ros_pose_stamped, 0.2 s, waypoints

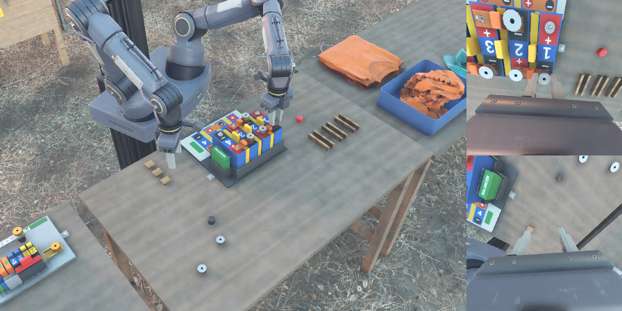R 371 -366 216, 1 0 -100, 34 -94 0, 57. L 534 2 154, 0 0 -100, 33 95 0, 24. Base. Camera 992 -1107 1213, -34 60 -72, 87 49 0
right_pose: {position: {x: 0.3707, y: -0.3656, z: 0.2161}, orientation: {x: -0.985, y: -0.171, z: -0.004, w: 0.001}}
right_gripper: {position: 0.0569}
left_pose: {position: {x: 0.5343, y: 0.0023, z: 0.1537}, orientation: {x: 0.165, y: 0.986, z: 0.002, w: 0.002}}
left_gripper: {position: 0.0243}
base: {forward: 0.0000, left: 0.0000, turn_left: 0.000}

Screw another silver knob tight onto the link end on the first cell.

right_pose: {position: {x: 0.3705, y: -0.3657, z: 0.2161}, orientation: {x: -0.985, y: -0.171, z: -0.004, w: 0.001}}
left_pose: {position: {x: 0.5332, y: 0.0018, z: 0.1529}, orientation: {x: 0.177, y: 0.984, z: 0.002, w: 0.001}}
left_gripper: {position: 0.0393}
base: {forward: -0.0001, left: 0.0000, turn_left: 0.000}
